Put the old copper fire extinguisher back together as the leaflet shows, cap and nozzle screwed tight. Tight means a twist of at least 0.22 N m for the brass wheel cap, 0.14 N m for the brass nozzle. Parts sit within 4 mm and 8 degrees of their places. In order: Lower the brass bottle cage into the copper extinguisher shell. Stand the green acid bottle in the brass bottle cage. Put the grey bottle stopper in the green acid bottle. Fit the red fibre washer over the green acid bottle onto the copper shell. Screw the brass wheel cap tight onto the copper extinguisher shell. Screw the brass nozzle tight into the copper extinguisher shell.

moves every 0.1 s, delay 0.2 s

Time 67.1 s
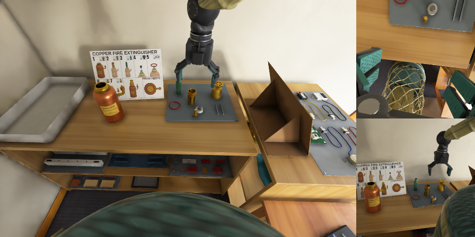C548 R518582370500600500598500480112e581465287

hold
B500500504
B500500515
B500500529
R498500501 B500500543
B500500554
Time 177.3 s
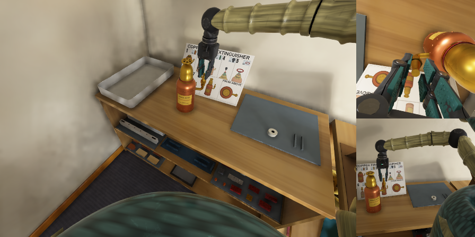C548 R535603420500600500416500555021e612525331

R500500500500503500500
R500500500500515500500
R500500500500529500500e496492499
R500500500500541500500
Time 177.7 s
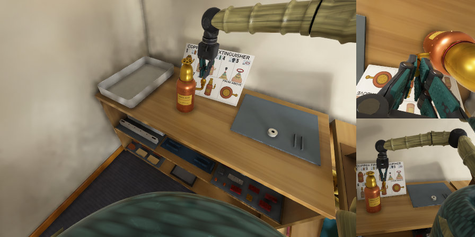C548 R535603420500600500419500559008e612525330

R500500500500549500500e491486497
R499500500500552499500
R500500500500552499500e487483497
R500500500500553500500
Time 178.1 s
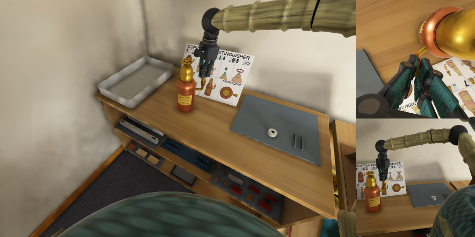C548 R535603420500600501470499596008e610520329

R500500500500553500500e486482496
R500500500499553500500
R500500500499553500500e484482496
R500500500500553499500
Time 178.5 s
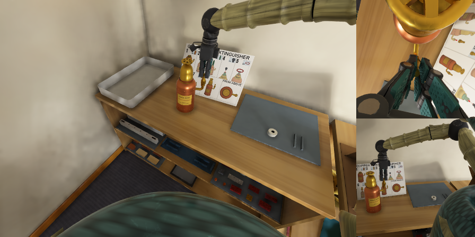C548 R535603420500600501547500588008e604512328

R500501500500553499500e481482495
R500501500500553499500
R500501500499553500500
R500501500499553500500e475482495
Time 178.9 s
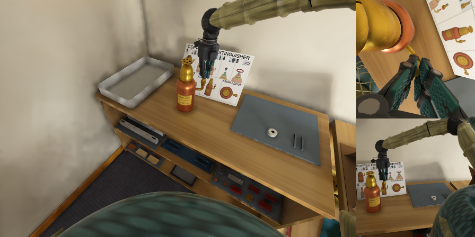C548 R535603420500600501596500527008e597504326

R500501500500552499500
R500501500500553499500e473484495
R500501500499553499500
R500501500499552499500
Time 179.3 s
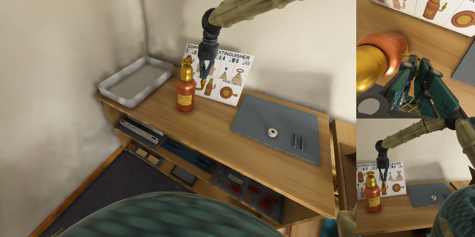C548 R535603420499600501586501450008e586496323

R500501500500553499500e467486495
R500501500500553499500
R501501500500553499500
R500501500500552499500e463491495
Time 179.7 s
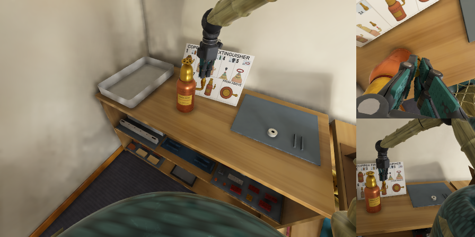C548 R535604420500600501524501403008e574490321

R500501500499553499500
R501502500500553499500
R501502500500552499500e463497496
R501502500500544499500
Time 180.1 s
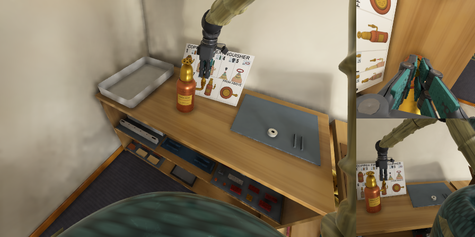C548 R535603420499600500447500415008e558486319

R501502500500536499516
R501501500500523499500
R500501500500510499500
hold
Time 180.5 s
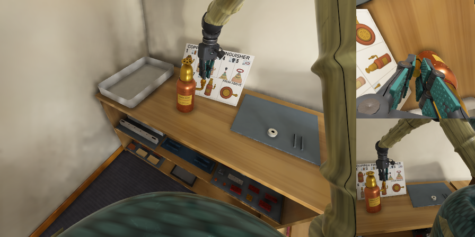C548 R535604420500600501408500462021e544485317

R500499499500500500500
hold
hold
R500500500500486500500
R500500500500470500500e523500503
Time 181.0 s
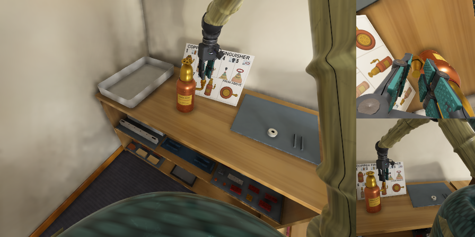C548 R535604420500600501406500466024e542485317

R500500500500458500500
R500500500500450500500e537503505
R499500500500447500500
R499500500500447500500
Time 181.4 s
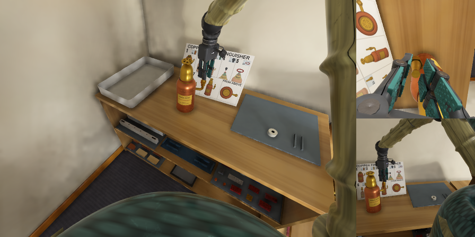C548 R535604420500600501426500433024e550485317

R500499500500447500500e538509506
R500499500500447500500
R500500500500446500500
R499500499499447500500e534514506
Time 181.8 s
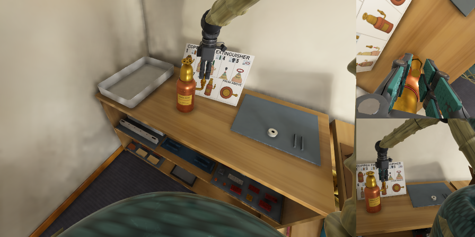C548 R535604420501600501497501400024e566488320

R499500499499447500500
R500500500500447500500
R500501500500447501500e530518506
R499500500500447500500
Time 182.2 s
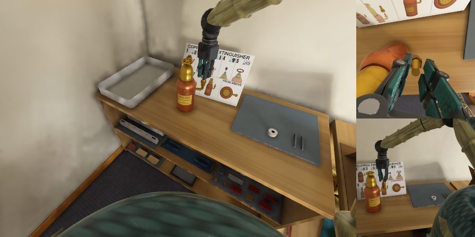C548 R535604420501600500570500429024e580493322

R500500500500447500500e527519506
R499500500500447500500
R500500500500446500500e523520506
R500500500500446500500
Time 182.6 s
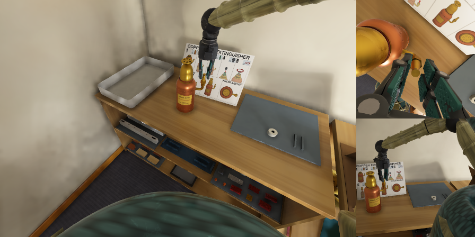C548 R535604420500600500600500501024e592501325

R500500500500447500500e519520505
R499500499500447500500
R499500500500447500500e516520505
R499500500500447500500
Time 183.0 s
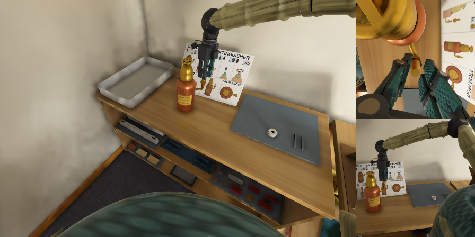C548 R535604420500600500575500566024e601509327

R500500500500447500500e514519504
R500500500500447500500
R500500499500447500500e511517504
R499500500500448500500
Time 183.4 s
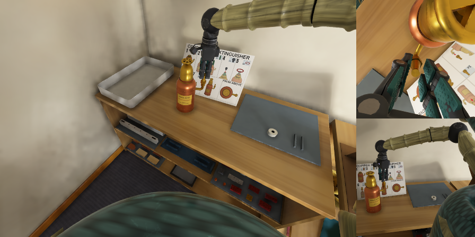C548 R535604420500600500494500600024e608517329

R500500500500454500500e508514503
R500500500500464500500
R500500500500480500500
R499500499500493500500
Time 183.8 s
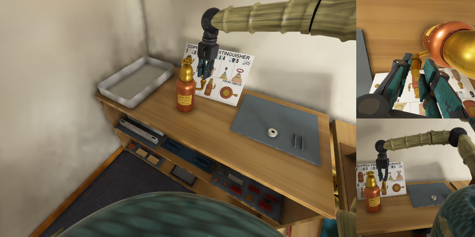C548 R535604420500600500427500568024e612524330

hold
R500500500500500500476
hold
hold
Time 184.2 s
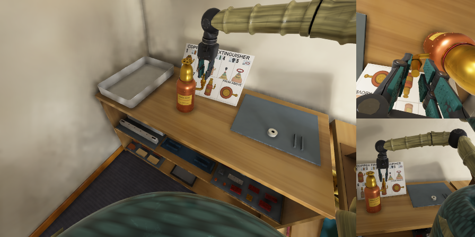C548 R535604420500600500415500553024e612525331

hold
R500500500500503500500
R500500500500515500500e499497499
R499500500500529500500
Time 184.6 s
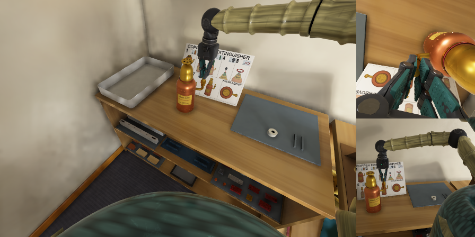C548 R535604420500600500415500553008e612525331

R499500500500541500500e494489498
R499500500500549500500
R500500500500552500500e490484496
R500500500500552499500
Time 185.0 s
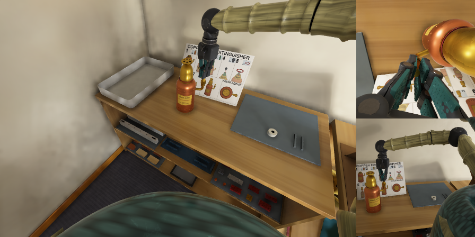C548 R535604420500600500443500582008e611523330

R500500500500553500500e488484497
R500500500500553500500
R500500500499553500500e485482497
R500500500499553499500
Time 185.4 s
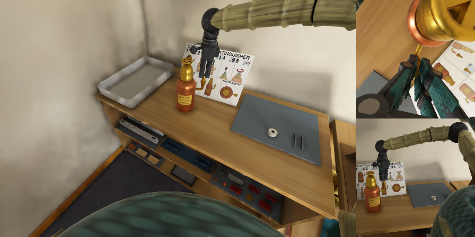C548 R535604420500600501518499598008e606515328

R500500500499553499500e482482496
R500500500500553499500
R500501500500553500500e480482495
R500501500500552500500
